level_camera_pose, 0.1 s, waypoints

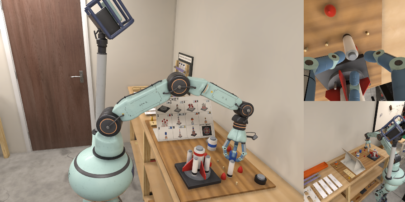R 426 604 862, -11 98 -19, -48 -22 -85, 37, tips 0 -26 147, 23 14 146, -23 13 147. Base. Camera 1595, 1 34 94, 100 -2 0
R606651466489598481452478415037t500500500i500500500m500500500 B500500500

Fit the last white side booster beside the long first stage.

R606656466489598481452478415037t500501500
